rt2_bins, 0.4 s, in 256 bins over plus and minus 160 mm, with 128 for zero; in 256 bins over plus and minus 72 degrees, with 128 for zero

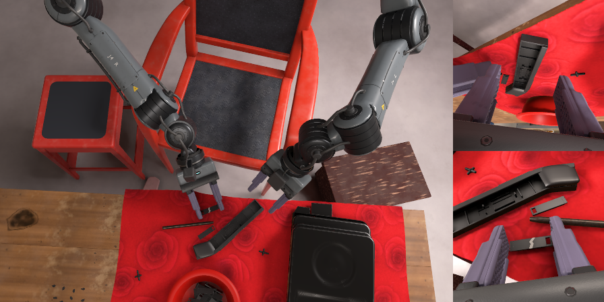R 695 -90 23, 76 35 -55, 42 -91 1, 47. L 668 42 78, 41 -40 -82, 71 71 1, 60. Base. Camera 815 -46 871, -31 -1 -95, -5 100 1

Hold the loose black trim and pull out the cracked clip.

0 128 128 126 128 128 128 132 108 148 145 128 128 128 93 128 128 128
